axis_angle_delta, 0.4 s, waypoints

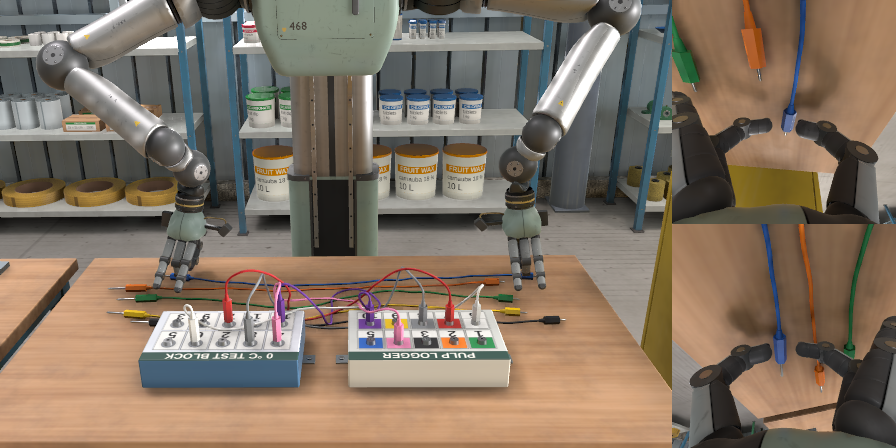R 256 -308 20, 8 -13 -99, 99 -14 9, 25, tips 0 -22 129, 23 102 129, 0 20 131, -23 101 131. L 252 416 19, 10 11 -99, -99 10 -9, 24, tips 0 22 129, 23 -101 131, 0 -20 130, -23 -101 131. Base. Camera 1563 67 671, -92 -3 -38, -3 100 -2

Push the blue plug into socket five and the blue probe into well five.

right position: 0.0 0.1 -1.9; rotation: 0.18 0.03 -0.98 2.5; gripper: 2.4; thumb: 0.0 0.0 0.0; index: 0.0 0.0 0.0; middle: 0.0 0.0 0.0; ring: 0.0 0.2 -0.2
left position: -0.1 0.0 -1.9; rotation: -0.03 -0.10 -0.99 1.7; gripper: 2.4; thumb: 0.0 0.0 0.0; index: 0.0 -0.2 -0.1; middle: 0.0 -0.1 0.0; ring: 0.0 -0.2 -0.1
